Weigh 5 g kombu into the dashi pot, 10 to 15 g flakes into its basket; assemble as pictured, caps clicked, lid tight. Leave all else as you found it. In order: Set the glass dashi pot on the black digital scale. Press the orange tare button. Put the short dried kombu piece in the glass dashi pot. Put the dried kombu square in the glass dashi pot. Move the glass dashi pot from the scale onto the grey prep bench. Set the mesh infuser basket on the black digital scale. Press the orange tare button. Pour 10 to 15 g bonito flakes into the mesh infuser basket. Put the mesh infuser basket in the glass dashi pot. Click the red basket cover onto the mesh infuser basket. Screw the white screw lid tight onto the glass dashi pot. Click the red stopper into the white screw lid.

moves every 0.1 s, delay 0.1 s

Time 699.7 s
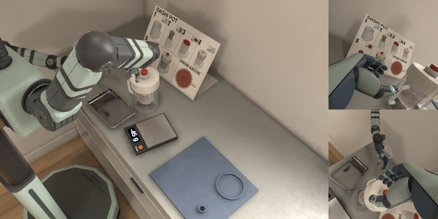C551 R469701453501600500439500579038t512514604i518565605m503565605r490565602e460611384 L439741506583517447446500416040t513487605i518435605m504434605r490434602e317720512

hold
hold
hold
hold
hold
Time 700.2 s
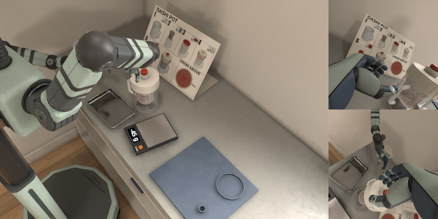C551 R469701453501600500439501579038t512514604i518565605m503565605r490565602e460611384 L439741506583517447446500416040t513487605i518435605m504434605r490434602e317720512

hold
hold
hold
hold
hold
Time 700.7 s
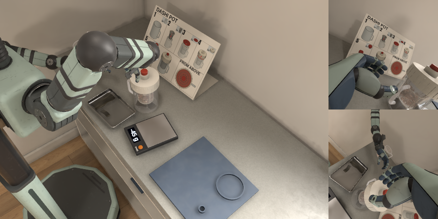C551 R469701453501600500439501579038t512514604i518565605m503565605r490565602e460611384 L439741506583517447446500416040t513487605i518435605m504434605r490434602e317720512

done
